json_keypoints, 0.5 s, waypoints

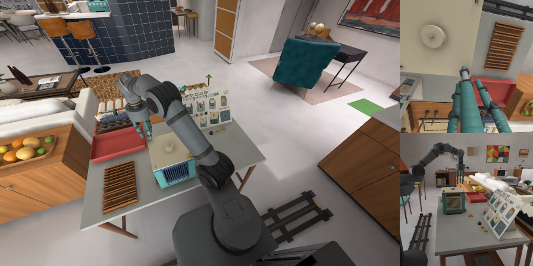R 615 209 276, -1 1 -100, -77 64 1, 46. Base. Camera 13 139 874, 62 -25 -74, -37 -93 0
{"arm": {"points": [615.4, 208.1, 395.9, 640.1, 188.0, 275.6, 589.2, 230.5, 276.3]}, "base": [0.0, 0.0, 0.000]}

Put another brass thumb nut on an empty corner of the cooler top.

{"arm": {"points": [615.7, 208.4, 400.9, 640.2, 188.0, 280.6, 589.2, 230.4, 281.3]}}
